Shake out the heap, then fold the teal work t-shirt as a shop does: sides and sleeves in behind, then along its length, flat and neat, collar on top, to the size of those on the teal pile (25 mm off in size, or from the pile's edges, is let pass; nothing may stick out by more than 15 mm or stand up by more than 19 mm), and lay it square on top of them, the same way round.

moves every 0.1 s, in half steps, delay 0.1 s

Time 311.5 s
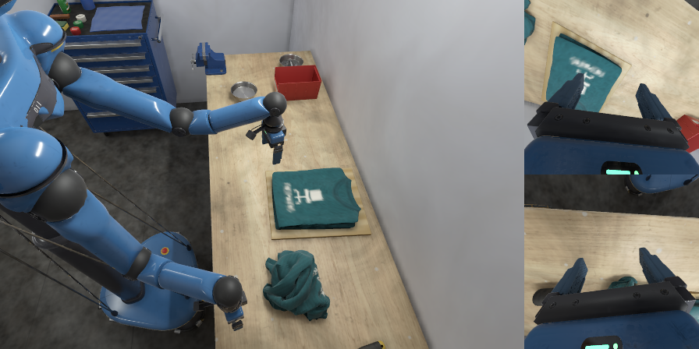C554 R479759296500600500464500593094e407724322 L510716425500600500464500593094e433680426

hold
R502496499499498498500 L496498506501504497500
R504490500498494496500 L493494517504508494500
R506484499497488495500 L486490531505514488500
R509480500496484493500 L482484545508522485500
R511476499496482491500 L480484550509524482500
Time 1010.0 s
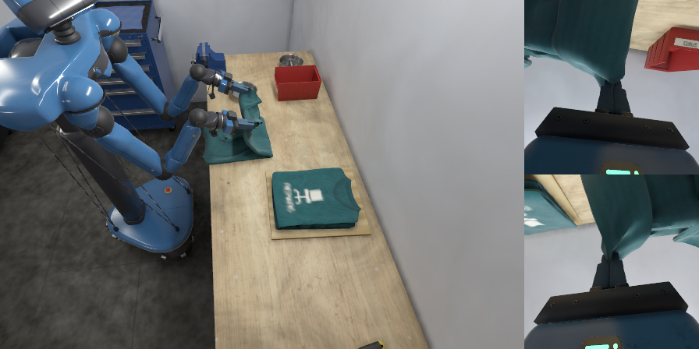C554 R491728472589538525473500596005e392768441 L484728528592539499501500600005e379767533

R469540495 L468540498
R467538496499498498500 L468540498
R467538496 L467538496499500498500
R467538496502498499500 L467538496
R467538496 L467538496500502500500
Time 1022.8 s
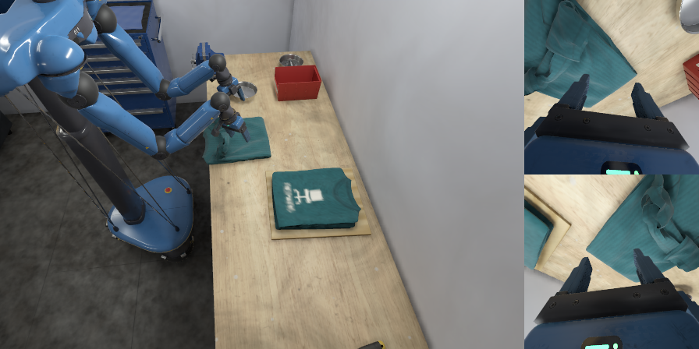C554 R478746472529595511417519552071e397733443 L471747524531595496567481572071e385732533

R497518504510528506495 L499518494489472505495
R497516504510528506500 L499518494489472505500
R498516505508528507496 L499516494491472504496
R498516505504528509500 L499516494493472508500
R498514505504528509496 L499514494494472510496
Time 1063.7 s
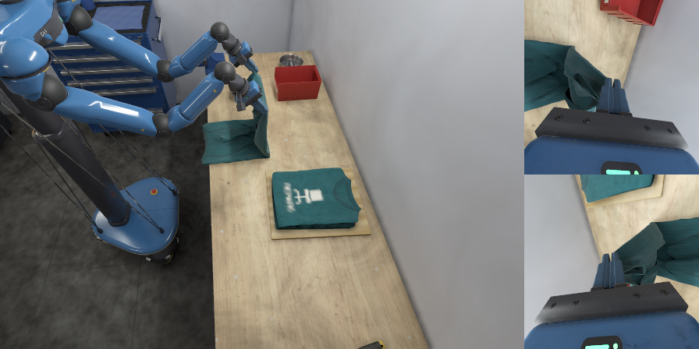C554 R506703469561579508422561490003e406705447 L496703534561579508579439510003e394704531

R526488503499500507500 L526488503499500507500
R512492503 L512492501
hold
L497498499
R497498499
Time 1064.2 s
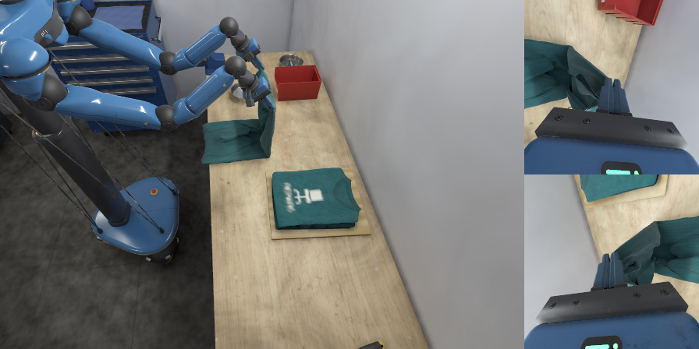C554 R511701470557582507419558490003e412696448 L501701534557582508581442511003e399695531

hold
hold
hold
hold
hold
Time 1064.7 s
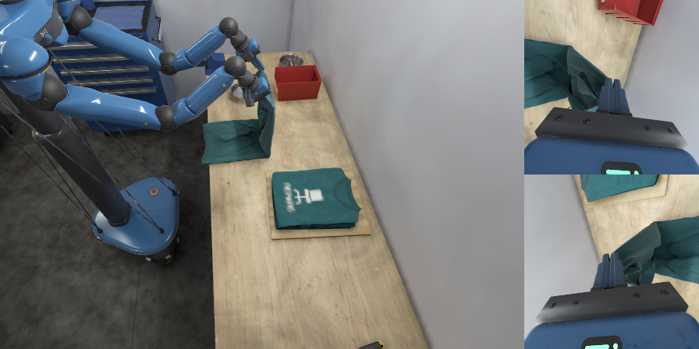C554 R511701470557582507419558490003e412696448 L501701534557582508581442511003e399695531

hold
hold
hold
hold
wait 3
R504500500 L504500500
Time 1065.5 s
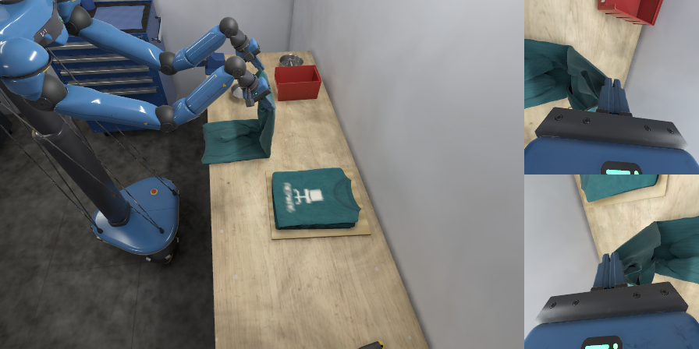C554 R511701470557582507419558490003e412696448 L501701534557582508581442511003e399695531

R512500501 L512500501
R517502503 L517502503
R521506503499500503500 L521504503
R524508504 L522504505
R521506503 L521506503
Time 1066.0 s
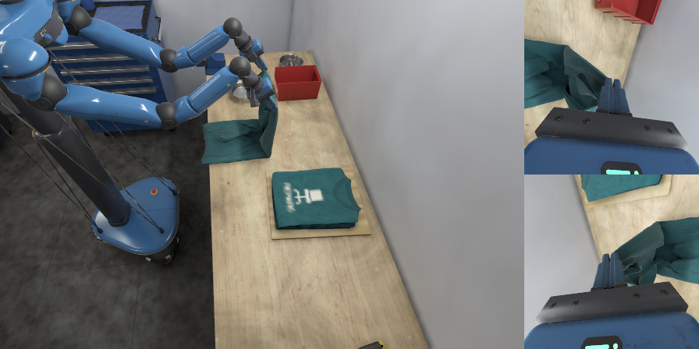C554 R515702470556582507418557490003e414693448 L505702535557582508581442511003e401692532

R520508504 L521508503
R519508502501500497500 L519510502
R519512502 L517512503
R519514502 L517514503499500498500
R514512502499500498500 L514514502
